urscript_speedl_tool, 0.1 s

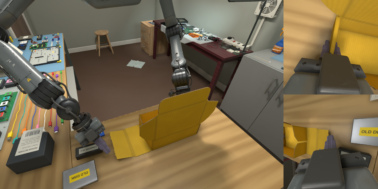R -136 529 309, 55 79 -27, -75 32 -58, 0. L 227 562 481, 23 84 -49, -92 3 -39, 15. Base. Camera 1437, 0 64 77, 100 0 0

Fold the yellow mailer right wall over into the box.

speedl(in_tool([-0.061, 0.047, 0.132, 0.03, 0.09, 0.13]), a=5) # right
rq_move(247) # right
speedl(in_tool([0.000, 0.000, 0.000, 0.00, 0.00, 0.00]), a=5) # left
rq_move(227) # left
set_base([0.000, 0.000, 0.00])
